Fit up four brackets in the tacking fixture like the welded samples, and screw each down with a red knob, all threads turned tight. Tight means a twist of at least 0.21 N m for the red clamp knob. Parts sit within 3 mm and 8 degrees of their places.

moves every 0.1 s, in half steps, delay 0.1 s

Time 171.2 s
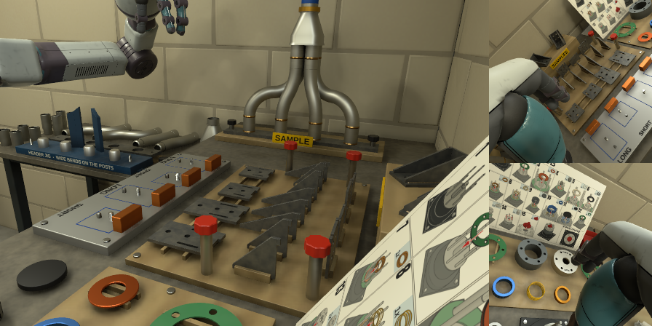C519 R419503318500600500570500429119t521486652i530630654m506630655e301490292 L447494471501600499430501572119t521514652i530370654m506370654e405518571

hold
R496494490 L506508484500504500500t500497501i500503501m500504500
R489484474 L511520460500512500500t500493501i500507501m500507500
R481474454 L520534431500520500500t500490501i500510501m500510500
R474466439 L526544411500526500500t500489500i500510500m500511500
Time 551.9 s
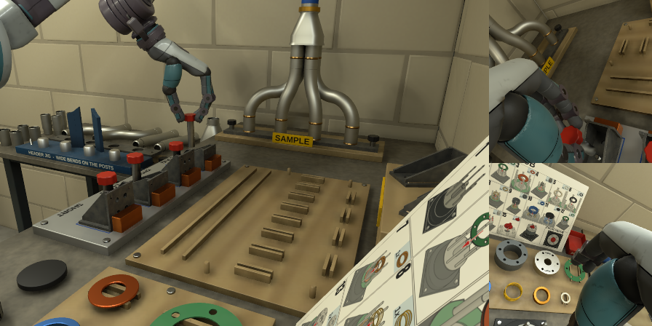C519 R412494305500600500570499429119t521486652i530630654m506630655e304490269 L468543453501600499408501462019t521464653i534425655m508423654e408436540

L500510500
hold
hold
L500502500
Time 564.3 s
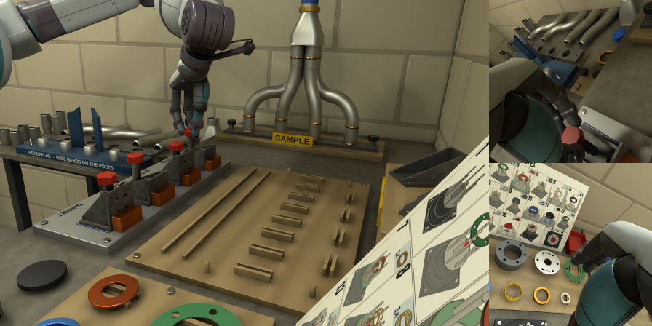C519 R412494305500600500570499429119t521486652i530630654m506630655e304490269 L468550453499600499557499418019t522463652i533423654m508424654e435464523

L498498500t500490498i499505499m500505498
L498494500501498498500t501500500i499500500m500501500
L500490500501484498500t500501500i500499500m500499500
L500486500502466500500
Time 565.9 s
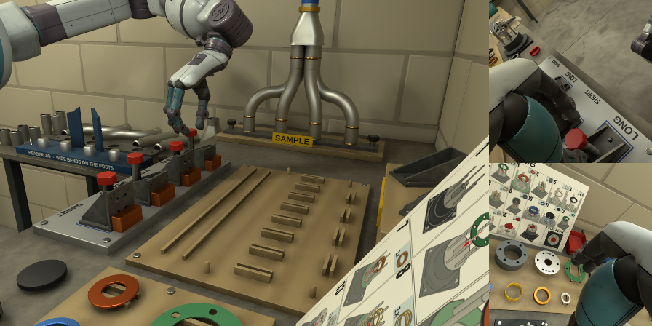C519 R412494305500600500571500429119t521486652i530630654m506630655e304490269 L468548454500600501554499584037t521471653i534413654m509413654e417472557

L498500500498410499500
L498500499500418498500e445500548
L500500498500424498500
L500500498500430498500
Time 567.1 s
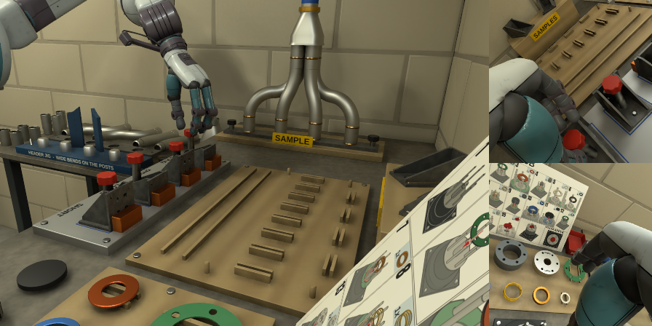C519 R412494304500600500570500429119t521486652i530630654m506630655e304490269 L467548453500600500421500561037t521471653i534413654m509413654e396448562

L502502501500420500500e548548493
L500500498501408498500e552490449
L499498496501404498500
L497498497504400499500
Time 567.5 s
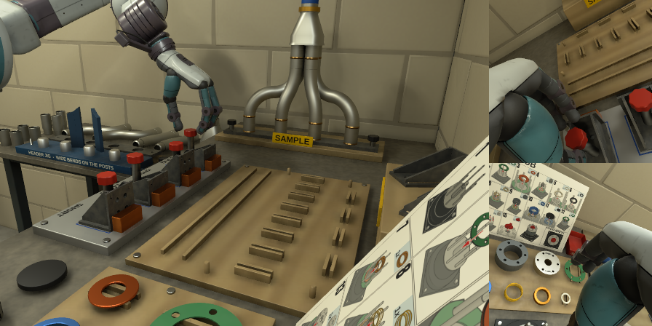C519 R412493305500600499570499429119t521486652i530630654m506630655e304490269 L468548454500600499401500512037t521471653i534413654m509413654e404455561

L500498498504396501500
L500502498504408501500
L500502498504446499500
hold
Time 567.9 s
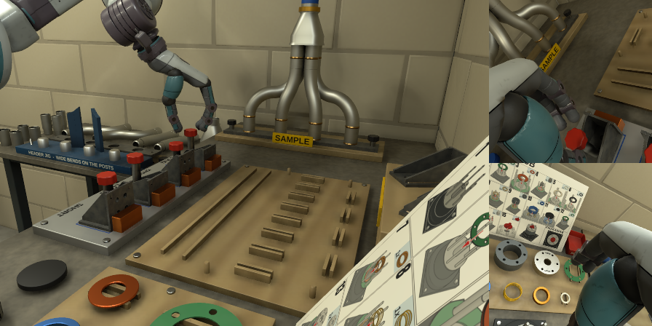C519 R412494304500600500570499429119t521486652i530630654m506630655e304490269 L468548453500600499416500446037t521471653i534413654m509413654e414440537

hold
hold
hold
hold
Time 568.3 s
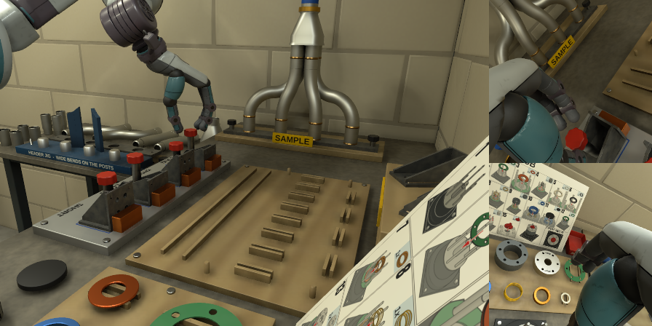C519 R412494305500600499571499429119t521486652i530630654m506630655e304490269 L468548454501600500420501439037t521471653i534413654m509413654e415439533

L501502498
hold
hold
L498510500498500500500
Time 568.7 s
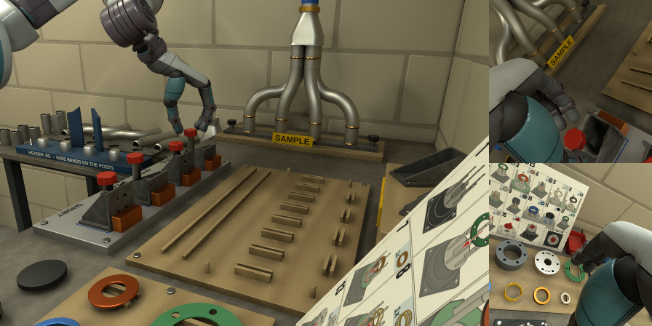C519 R412494304500600500570499429119t521486652i530630654m506630655e304490269 L468548453501600500420501440037t521471653i534413654m509413654e415439532

L498516500t500497500i500503500m500504500
L500514502
Lt500497500i500503500m500504500
L500500500t500497500i500503500m500504500
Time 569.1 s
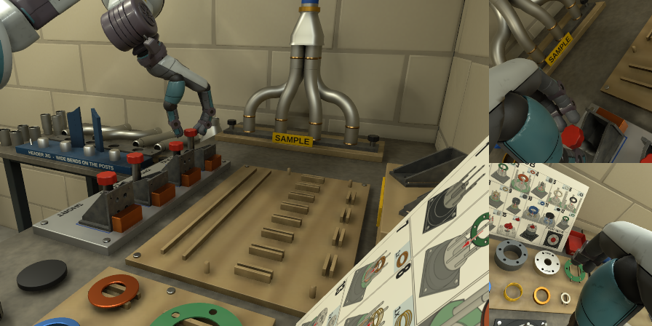C519 R412494305500600500570499429119t521486652i530630654m506630655e304490269 L468551453500600500420500440033t521469653i534416654m509416654e416440533

Li500503500m500504500
Lt500497500i500503500m500504500
Li500503500m500505500
Lt500497500i500503500m500499500
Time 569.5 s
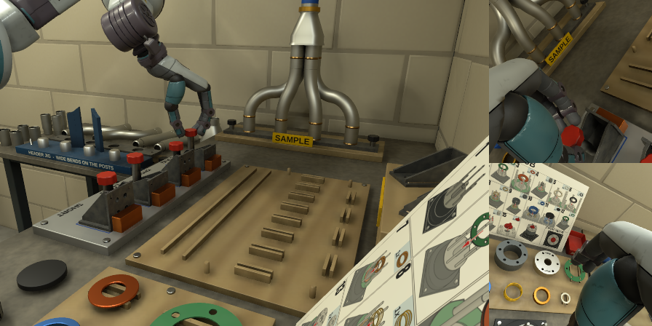C519 R412494305500600500570499429119t521486652i530630654m506630655e304490269 L468551453500600500420500440025t522466653i534419654m509421654e416440533

L500500500500508500500t500497501i500504501
L500500500500544500500t500502501
L500500500500582500500t500494498i499502499m499506498
L499500502498602500500t501485495i499506497m499511497
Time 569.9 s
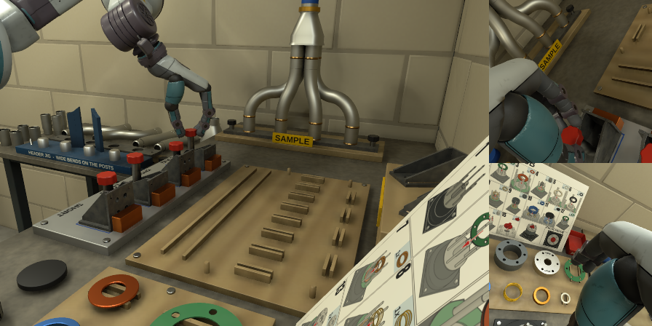C519 R412494304500600500570500429119t521486652i530630654m506630655e304490269 L468550453500600500410500456024t522465654i534422655m509419654e415441536

L499500502498602500500t502477492i498509496m499513495e447580627
L500500502498594500500i498510497e448568604
L500500500498586499500t499478493m500512496e452552579
L500500500498580499500
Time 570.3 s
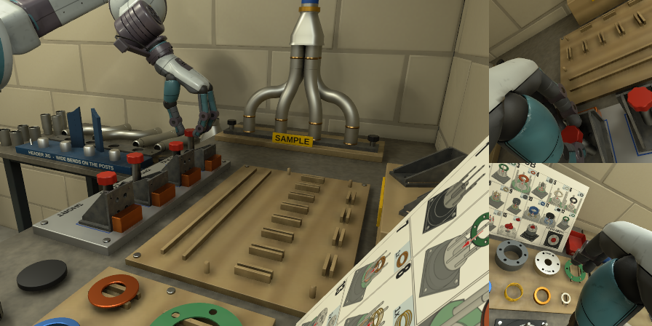C519 R412494305500600500571499429119t521486652i530630654m506630655e304490269 L468551453500600501403500523020t524463652i533423654m509422654e405454559

L500498500498572500500t498478493i499510497
L502500500499564502500
L502500500498560500500
L502500500498560500500e499556529
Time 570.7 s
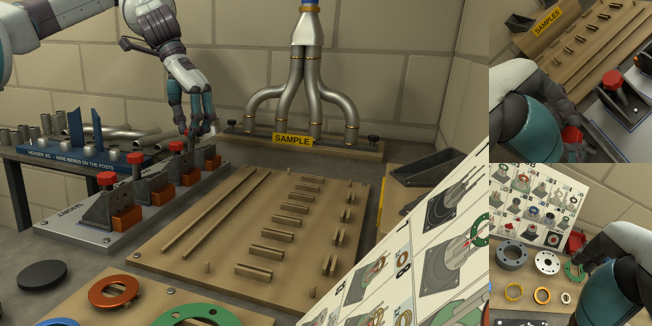C519 R412494305500600500571499429119t521486652i530630654m506630655e304490269 L468550453501600501425500566020t523463653i533423654m509422654e399461568

L502500500498562500500e512594532
L502500500499562502500e520602526
L500500500499564502500
L500500498500566502500
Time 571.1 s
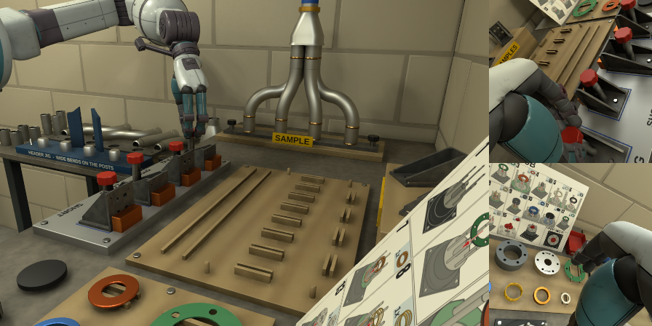C519 R412493305500600499571499429119t521486652i530630654m506630655e304490269 L468550454501600499459501591020t523463653i534424654m509422654e400477574

L500500498500570500500
L501500498500574502500
L502500500500580502500t498477493i499508497m499512495
L501500498500590502500
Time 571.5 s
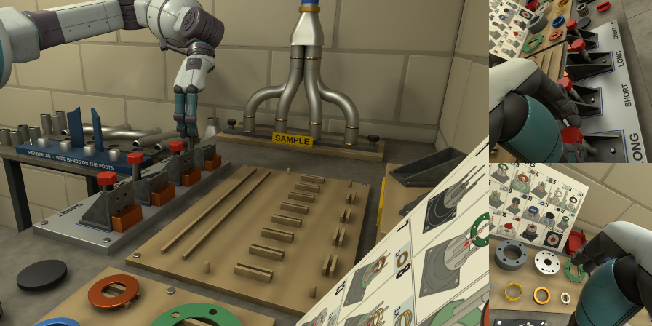C519 R412494305500600499570499429119t521486652i530630654m506630655e304490269 L468550454501600499508500600020t523463653i534424654m509422654e407480570

L501500498500598502500
L501500498500606502500
L499500496502610501500
L499500496502612501500
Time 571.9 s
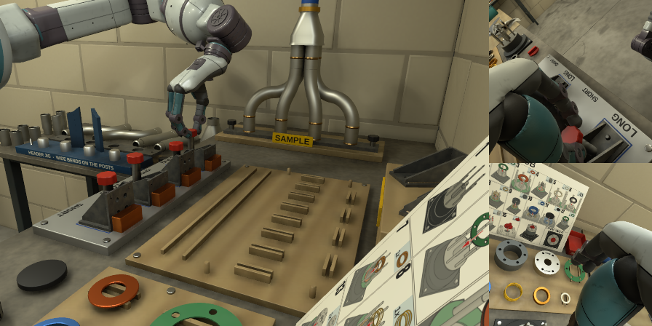C519 R412494305500600499570499429119t521486652i530630654m506630655e304490269 L468551454501600498570501571020t523463653i534424654m509422654e419475557

L499500496504614501500t497478493i498508498
L499500496504614501500e552468396
L499500496504614501500e541462400
L497500497504614499500
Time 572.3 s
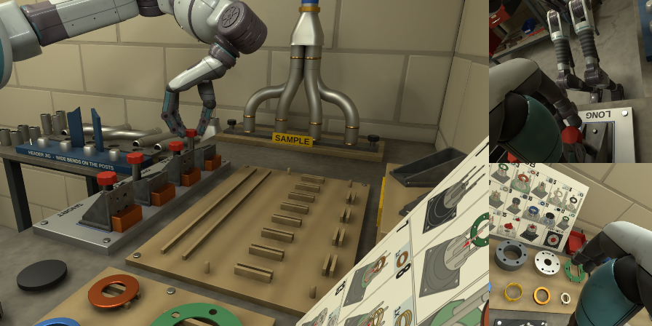C519 R412494305500600499570499429119t521486652i530630654m506630655e304490269 L468551454500600498600500501020t523463653i534424654m509422654e431470538

L497500497504614499500
L497500497504614499500
L497500497504600499500
L495500497504562499500t496478493
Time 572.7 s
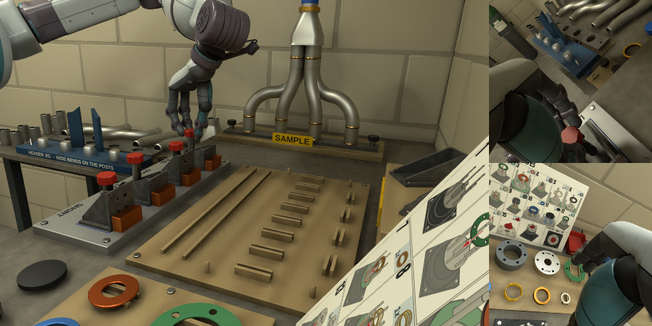C519 R412494305500600500570499429119t521486652i530630654m506630655e304490269 L468551453500600498571499429020t523463653i533424654m509422654e435465525

hold
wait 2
L496498499t497485496i499505499m500508497
L496494499502498500500t499497499i500501499m500502499
L496488499502484500500t500501500i500499500m500499500
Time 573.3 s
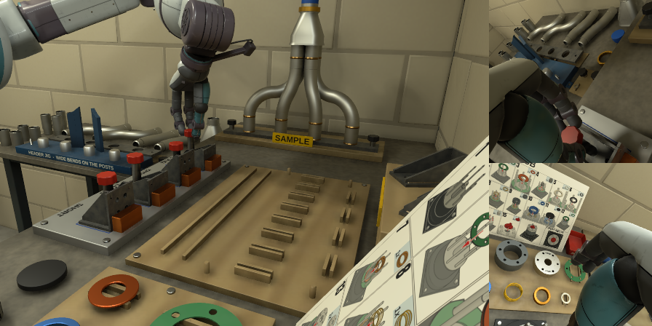C519 R412494305500600500570499429119t521486652i530630654m506630655e304490269 L468551453500600499557500418020t523463653i534423654m509422655e435464523

L498484499502466500500
L498486499500436498500i500499500m500499500
L498494500500408500500t500500499m500499500
L500500502500394500500t500503500i500497500m500496500
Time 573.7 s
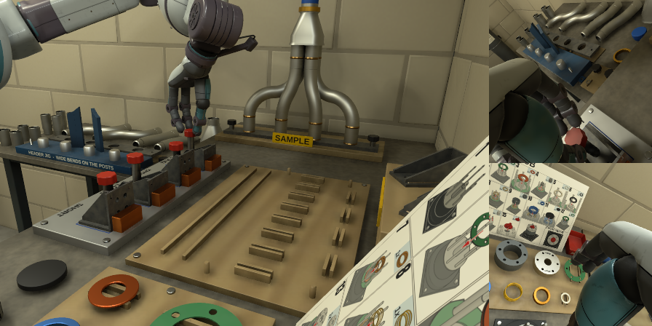C519 R412494304500600500570499429119t521486652i530630654m506630655e304490269 L468549453500600499575499434024t523465653i534421655m509421655e435464524

L502502501500390502500t499506500i500493500m500493500
L502502501500390502500t499506500i500493500
L500502502500390500500t499503500m500496500
L499500502500390500500e451514589
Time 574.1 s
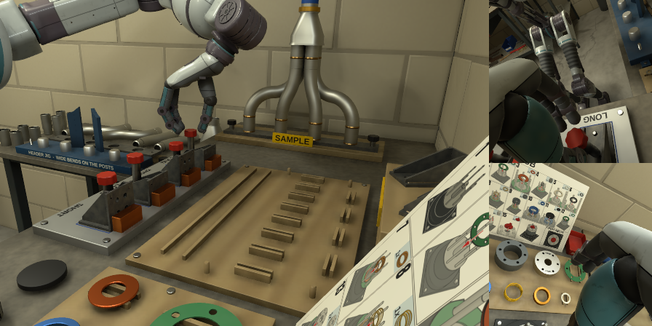C519 R412494305500600500571499429119t521486652i530630654m506630655e304490269 L468549453500600500600500503035t522470653i534415654m509415655e432467534

L497500503498390500500
L499498502498390500500
L499500502498392500500
L500500502498396499500
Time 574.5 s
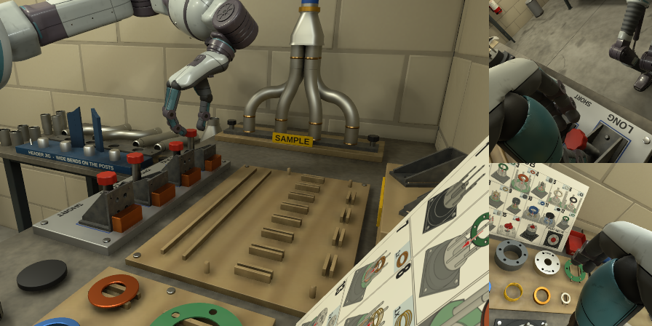C519 R412494305500600500571500429119t521486652i530630654m506630655e304490269 L468548453500600501569499572037t522471653i534414654m509413655e421470552

L498500500498402499500
L498500499498410499500e437512564
L498500499500416498500
L498500499500420498500
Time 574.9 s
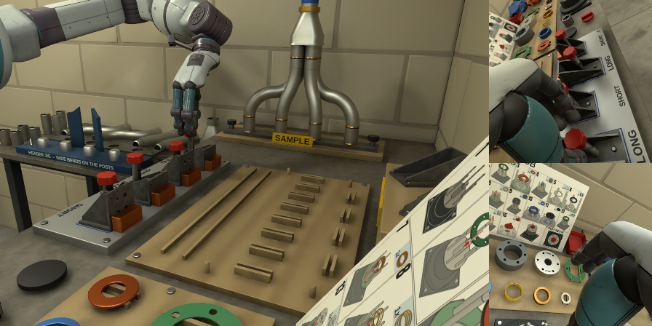C519 R412494305500600500571500429119t521486652i530630654m506630655e304490269 L468548454500600500507500600037t522471653i534414654m509413655e408475568

L498500499500430498500
L498500499500438498500
L500500500500442498500
L498500500500444498500
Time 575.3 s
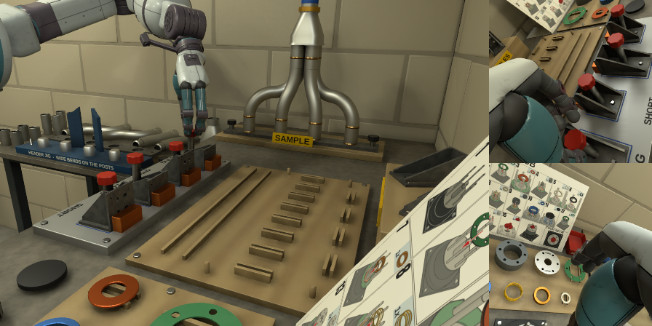C519 R412494305500600500570499429119t521486652i530630654m506630655e304490269 L468548453500600500458500591037t522471653i534414654m509413655e400466570

L498500500501446498500e475362426
L498500500502450500500e485394434
L498500499502452500500e497462470
L500502500500452500500e512524509
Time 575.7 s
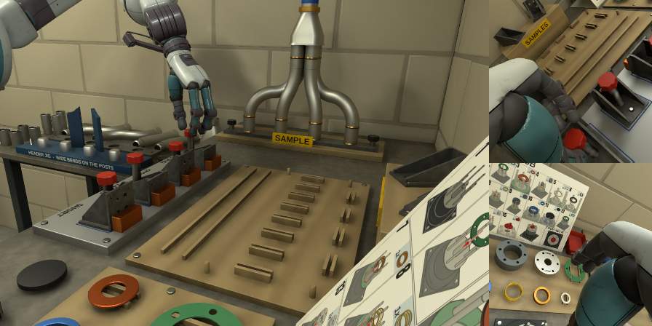C519 R412494304500600500571499429119t521486652i530630654m506630655e304489269 L468548453500600500427500568037t522471653i534414654m509413655e395442559

L502504501500442500500e528562524
L502500501502428500500e545574518
L500500500502416500500e557558491
L500498498501408498500
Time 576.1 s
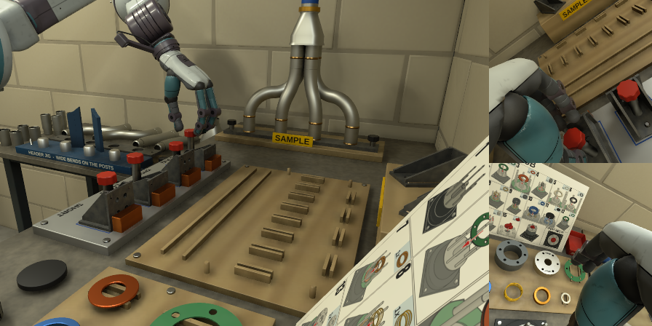C519 R412494305500600499571499429119t521486652i530630654m506630655e304490269 L467549454499600499406499534037t522471653i534414654m509413655e400451562

L500500498502402500500
L499500496504398499500
L499500496504398501500
L498502499504430501500
